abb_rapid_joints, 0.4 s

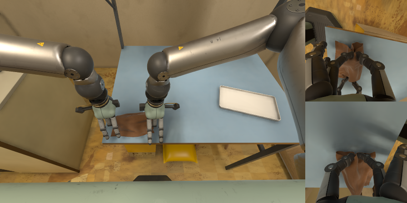R joints 101 14 -111 114 -64 2 2, 410 -2 19, -1 7 -100, -99 -11 1, 5, tips 0 -13 145, 23 100 131, 0 10 147, -23 102 130. L joints 109 40 -116 132 -69 -3 6, 407 168 51, 8 -3 -100, 99 13 7, 0, tips 0 7 145, 23 -78 145, 0 -10 146, -23 -78 145. Torso joints 681. Base. Camera 127 0 577, 57 -1 -82, -1 -100 0
T_ROB_R: MoveAbsJ [100.9,13.8,-111.3,113.6,-64.4,2.5,2.1], vmax, fine, tool0;
T_ROB_R: g_MoveTo 5.0;
T_ROB_R: Set_thumb [0.0,-12.9,145.0];
T_ROB_R: Set_index [23.0,100.1,131.5];
T_ROB_R: Set_middle [0.0,9.8,147.1];
T_ROB_R: Set_ring [-23.0,102.1,129.7];
T_ROB_L: MoveAbsJ [108.9,40.2,-115.9,132.0,-69.0,-2.6,6.0], vmax, fine, tool0;
T_ROB_L: g_MoveTo 0.2;
T_ROB_L: Set_thumb [0.0,7.4,145.2];
T_ROB_L: Set_index [23.0,-77.5,144.9];
T_ROB_L: Set_middle [0.0,-10.5,145.9];
T_ROB_L: Set_ring [-23.0,-77.6,145.0];
Set_torso [681.0];
Set_base [0.0,0.0,0.0];

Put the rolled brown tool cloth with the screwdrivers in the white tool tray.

T_ROB_R: MoveAbsJ [100.6,13.7,-111.5,113.4,-64.3,2.5,1.9], vmax, fine, tool0;
T_ROB_R: g_MoveTo 0.5;
T_ROB_R: Set_thumb [0.0,-1.7,141.1];
T_ROB_R: Set_index [23.0,101.4,129.7];
T_ROB_R: Set_middle [0.0,-7.9,140.3];
T_ROB_R: Set_ring [-23.0,101.3,130.6];
T_ROB_L: MoveAbsJ [108.9,40.3,-115.9,131.9,-69.0,-2.5,5.9], vmax, fine, tool0;
T_ROB_L: g_MoveTo 0.0;
T_ROB_L: Set_thumb [0.0,-19.0,129.0];
T_ROB_L: Set_index [23.0,-77.9,144.8];
T_ROB_L: Set_middle [0.0,28.3,120.6];
T_ROB_L: Set_ring [-23.0,-78.3,145.0];
Set_base [0.0,-0.1,0.0];
